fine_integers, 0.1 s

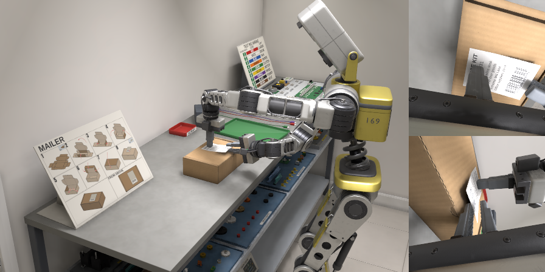R 457 46 949, 89 -40 -24, 24 -6 97, 14. L 552 22 943, 3 0 -100, -97 23 -3, 0. Base. Camera 69 1688 1699, 27 -88 -38, -96 -29 0
45731,4622,94935,15553,10600,7751,1406,55194,2191,94273,-19315,24533,-321,0,0,0,0

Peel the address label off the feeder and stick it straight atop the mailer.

45268,4747,95093,15583,10614,7731,1410,55196,2186,93732,-19300,24549,-283,0,4,-1,2
